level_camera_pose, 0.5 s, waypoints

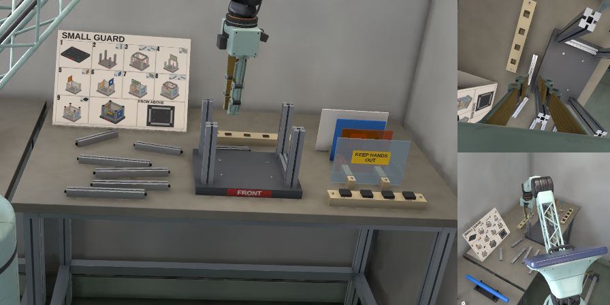R 77 722 1803, -1 100 -1, 28 -1 -96, 30. Base. Camera 888, 4 44 90, 100 -9 0
R519680701499600499528499404030 B500500500

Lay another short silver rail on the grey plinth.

R529712705500600500515500401030
